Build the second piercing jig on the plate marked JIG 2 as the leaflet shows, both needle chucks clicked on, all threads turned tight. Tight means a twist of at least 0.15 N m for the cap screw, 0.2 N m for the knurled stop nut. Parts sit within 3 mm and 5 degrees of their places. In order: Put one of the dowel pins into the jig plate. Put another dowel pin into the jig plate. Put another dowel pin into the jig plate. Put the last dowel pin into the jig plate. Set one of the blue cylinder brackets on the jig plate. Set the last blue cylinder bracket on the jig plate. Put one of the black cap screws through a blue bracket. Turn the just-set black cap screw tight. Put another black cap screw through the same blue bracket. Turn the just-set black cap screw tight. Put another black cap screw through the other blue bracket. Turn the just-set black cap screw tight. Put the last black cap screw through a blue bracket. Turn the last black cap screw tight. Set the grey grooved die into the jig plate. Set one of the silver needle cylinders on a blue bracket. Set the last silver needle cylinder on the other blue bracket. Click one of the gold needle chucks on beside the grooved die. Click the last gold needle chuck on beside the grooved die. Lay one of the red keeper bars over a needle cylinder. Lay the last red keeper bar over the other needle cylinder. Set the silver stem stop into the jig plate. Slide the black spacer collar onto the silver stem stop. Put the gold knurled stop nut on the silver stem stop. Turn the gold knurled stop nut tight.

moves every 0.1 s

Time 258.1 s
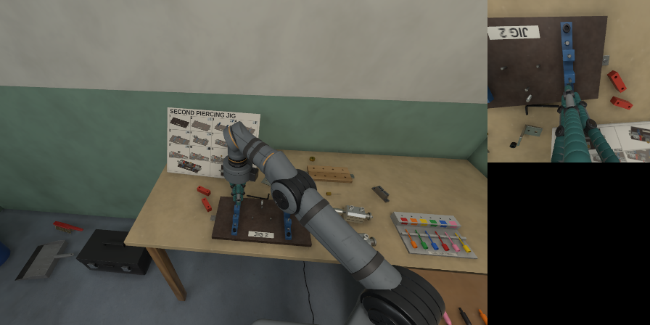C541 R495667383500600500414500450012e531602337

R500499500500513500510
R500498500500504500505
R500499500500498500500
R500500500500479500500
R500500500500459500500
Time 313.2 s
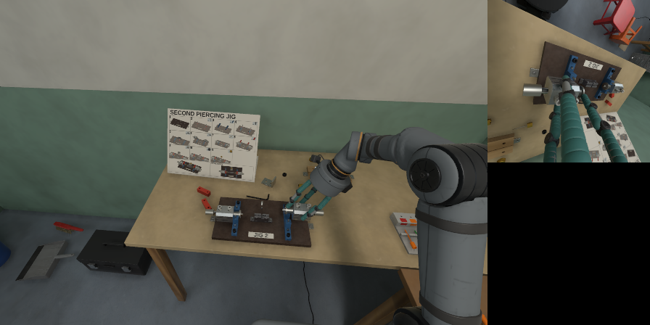C541 R549654362463593504447482417057e580558307

hold
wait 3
R500499499500500499500
R501500498499499498500
R501502497
R501504499
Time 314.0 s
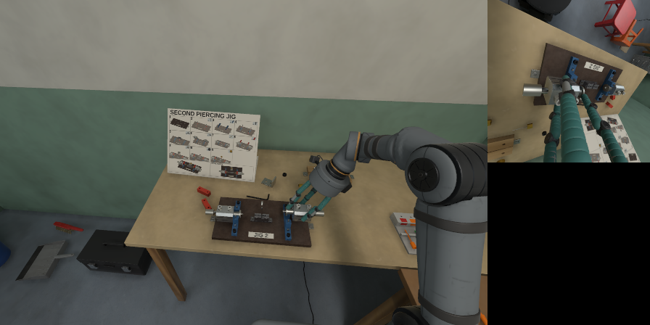C541 R549654362464593503448482417057e579558307

R500505499
R500504500
R499504500500500499500
R498504500
R497504500
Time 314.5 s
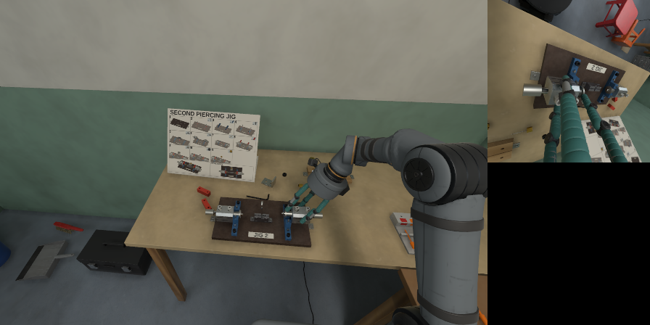C541 R548658362465594502448482417057e579559309

R499504500
R500504500
R500504499
R500504499
R500504500
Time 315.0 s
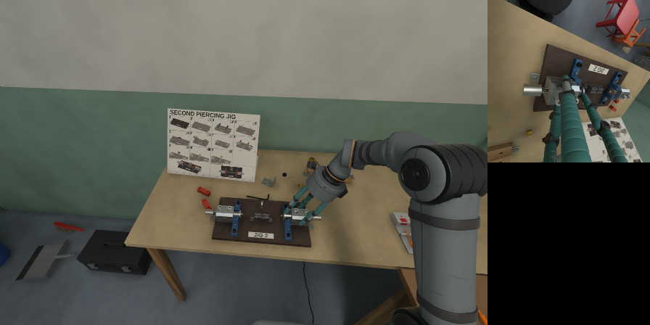C541 R548661362465594503448482417057e578560310

R500504500
R500505500
R500505500
R500504500
R500504500
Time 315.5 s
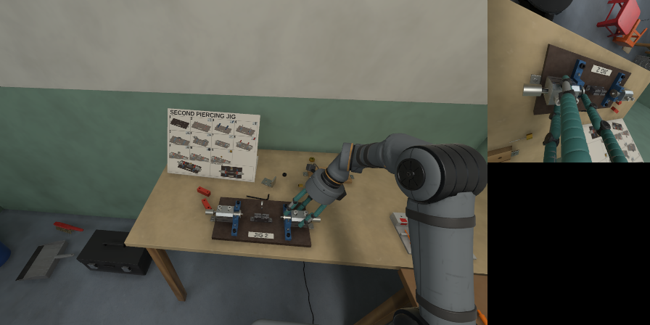C541 R548664362465594502448482417057e578561311

R500504499
R500504499
R500504500
hold
R500499500
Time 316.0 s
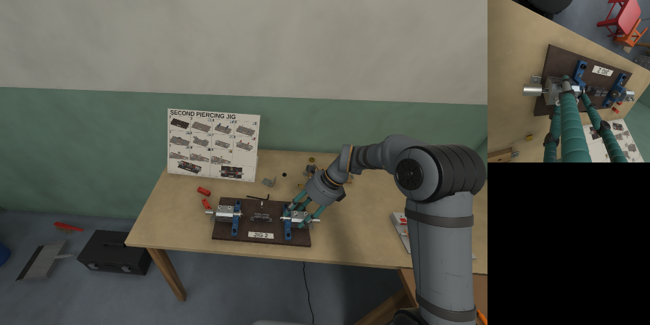C541 R548665362464593503447482417057e578562312

hold
hold
hold
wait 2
R500500500500500500510
hold
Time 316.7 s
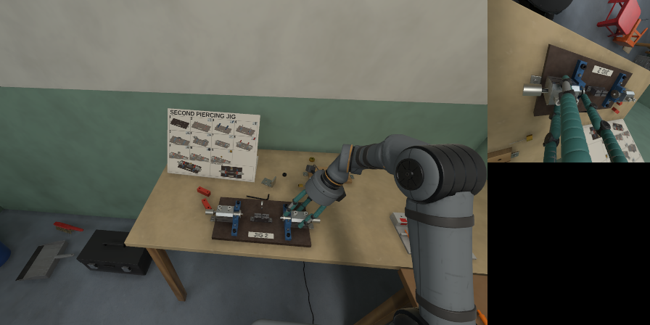C541 R548665362464593503448482417058e578562312

hold
hold
R500497499
R500489499
R500479500
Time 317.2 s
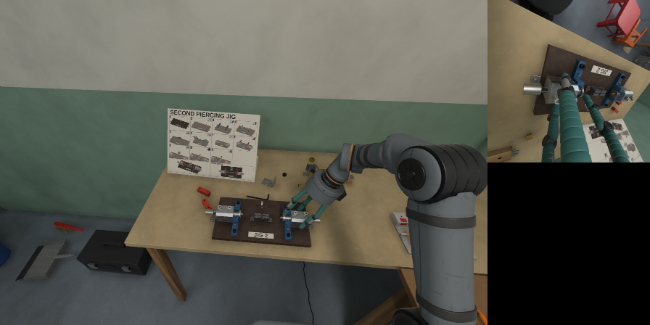C541 R548663362465593503448483417067e578560311

R500468500
R501465503499498499500
R503472510498492497500
R506486520496486493483
R509503529493479489500
